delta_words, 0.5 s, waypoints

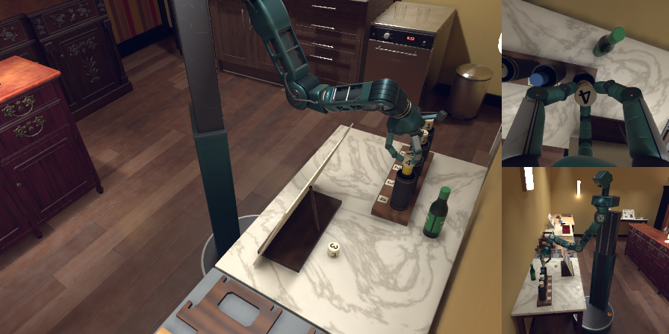R 413 717 877, 24 96 -16, -75 8 -66, 30, tips 0 -23 152, 20 12 152, -20 11 152. Base. Camera 946, -4 64 77, 100 7 0

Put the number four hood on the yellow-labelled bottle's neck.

R left 1 down 34 tipaway 0 close 15t500506498i494496498m507494496 B500500500
